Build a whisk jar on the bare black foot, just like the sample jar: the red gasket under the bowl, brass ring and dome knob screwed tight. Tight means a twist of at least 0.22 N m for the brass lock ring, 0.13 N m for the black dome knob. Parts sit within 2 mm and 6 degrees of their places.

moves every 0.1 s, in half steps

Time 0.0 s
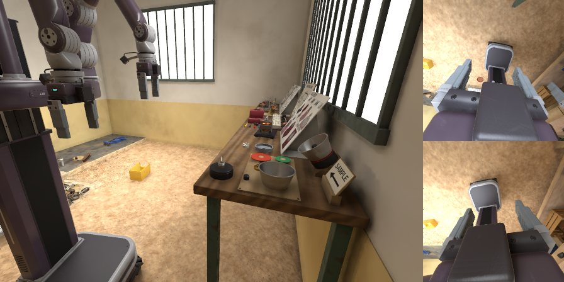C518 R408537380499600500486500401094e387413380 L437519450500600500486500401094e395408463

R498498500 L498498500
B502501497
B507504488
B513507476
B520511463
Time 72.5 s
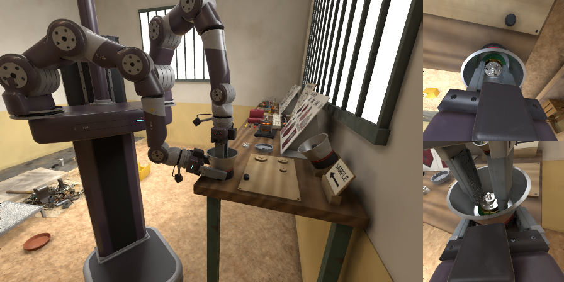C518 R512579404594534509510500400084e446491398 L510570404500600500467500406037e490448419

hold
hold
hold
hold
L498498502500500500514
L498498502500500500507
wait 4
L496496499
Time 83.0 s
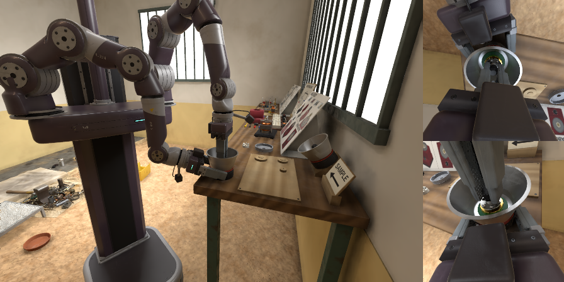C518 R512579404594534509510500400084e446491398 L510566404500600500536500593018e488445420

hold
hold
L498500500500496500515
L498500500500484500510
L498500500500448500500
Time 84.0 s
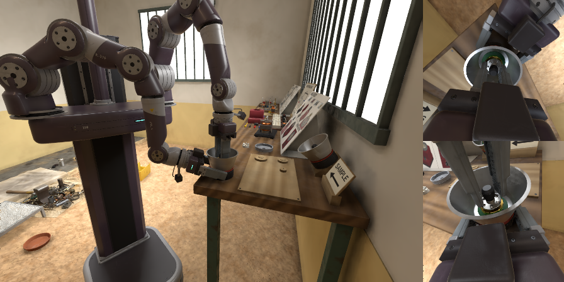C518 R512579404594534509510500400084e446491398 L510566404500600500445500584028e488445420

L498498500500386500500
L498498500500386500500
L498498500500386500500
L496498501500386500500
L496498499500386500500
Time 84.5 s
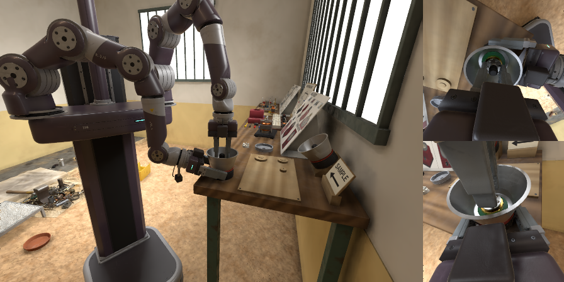C518 R512579404594534509510500400084e446491398 L510566404500600500400500497028e488445421

L498496500500388500500
L498496500500386500500
L498498502500386500500
L498498502500386500500
L498498500500386500500
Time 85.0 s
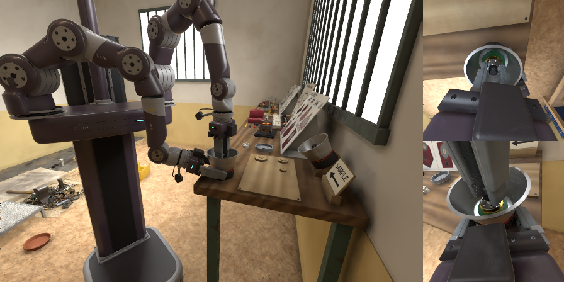C518 R512579404594534509510500400084e446491398 L510566404500600500451500413028e488445421

L498498500500386500500
L498498500500388500500
L498498500500388500500
L498498500500388500500
L496498501500386500500
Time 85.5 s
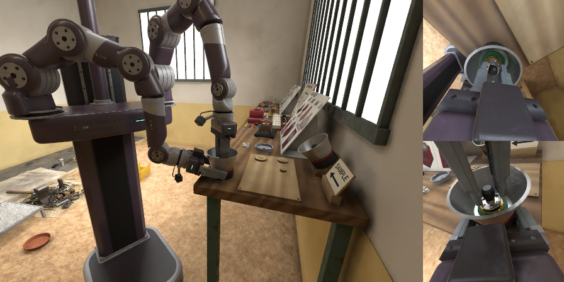C518 R512579404594534509510500400084e446491398 L510566404500600500548500412028e488445420

L496496501500386498500
L498496500500386498500
L498498500500388500500
L498498500500386500500
L498498500500386498500
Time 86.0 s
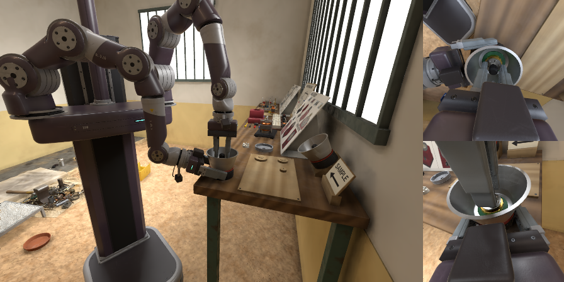C518 R512579404594534509510500400084e446491398 L510566404499600500600501496028e487445420

L498498500500386498500
L498498502500394500481
L498498502500436500500
L496498499500488498500
L496498499500546498500
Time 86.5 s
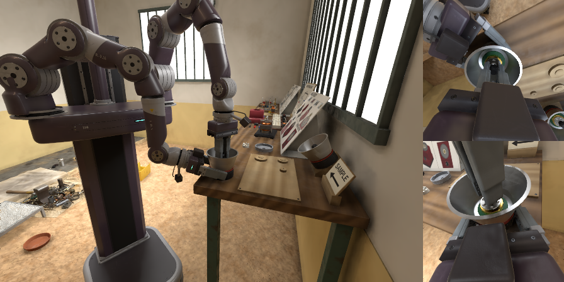C518 R512579404594534509510500400084e446491398 L510566404500600500581500559018e487445420

L498498500500590500500
L498498500500610500500
L498498500500614500500
L498498500500614500500
L498498500500614500500
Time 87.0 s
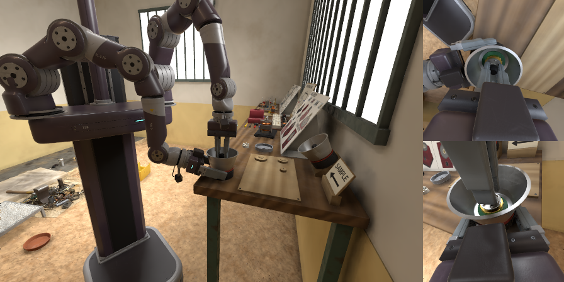C518 R512579404594534509510500400084e446491398 L510566404500600500596500472018e487445420

L498498500500614500500
L498498500500614500500
L498498500500612500500
L498498500500614500500
L498498500500614500500
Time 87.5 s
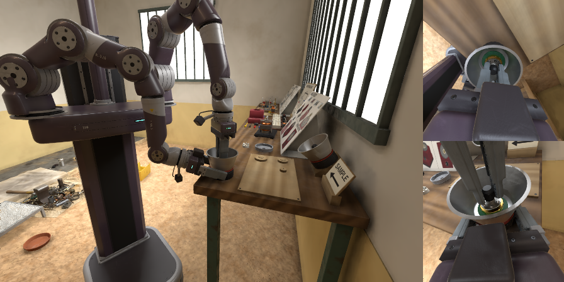C518 R512579404594534509510500400084e446491398 L510566404500600500526500403018e487445420

L498498500500614500500
L498498500500612500500
L498498500500614500500
L498498500500614500500
L498498500500612500500
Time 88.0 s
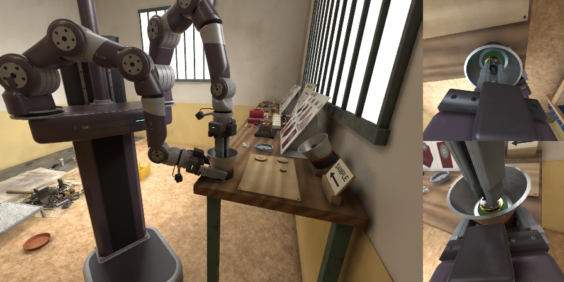C518 R512579404594534509510500400084e446491398 L510566404500600500431500427018e487445421

L498500500500614500500
L498500500500614500500
L498500500500614500500
L498500500500612500500
L498500500500614500500
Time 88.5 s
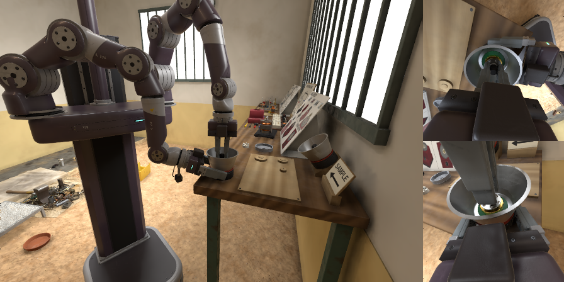C518 R512579404594534509510500400084e446491398 L510566404500600500402500521018e488445421

L496500499500614500500
L496500499500612498500
L496500499500614500500
L496500499500614500500
L496500499500612500500
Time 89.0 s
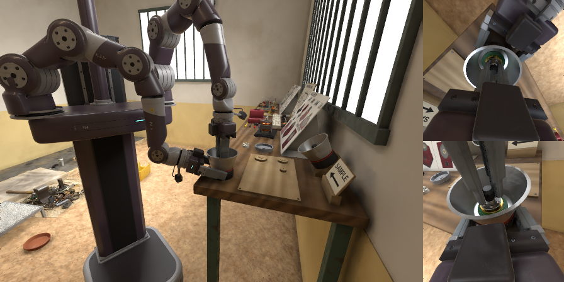C518 R512579404594534509510500400084e446491398 L510566404500600500467500594018e488445421

L496500499500612500500
L496500499500606500500
L498500500500570500500
hold
hold
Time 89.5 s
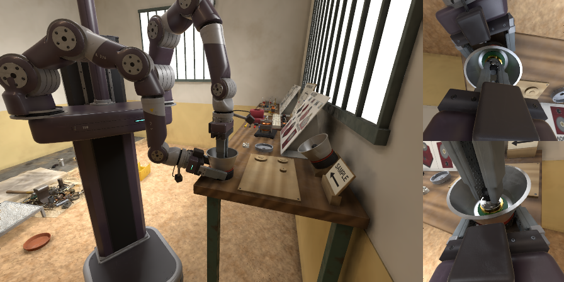C518 R512579404594534509510500400084e446491398 L510566404500600500537500593018e488445420

hold
L496498501500496500514
L496498501500486500510
L498498502500448500500
L498498500500410500500
